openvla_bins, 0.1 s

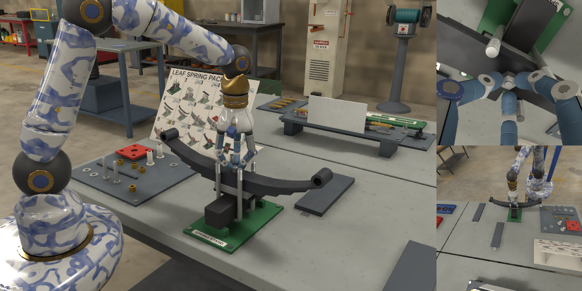R 43 44 997, 2 93 37, -79 -22 58, 16, tips 0 -16 146, 13 8 146, -14 8 146. Base. Camera 1441, -2 -93 -38

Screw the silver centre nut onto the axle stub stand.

128 129 128 127 109 120 24 128 128 128 126 127 127 129 127 128 128 128 128
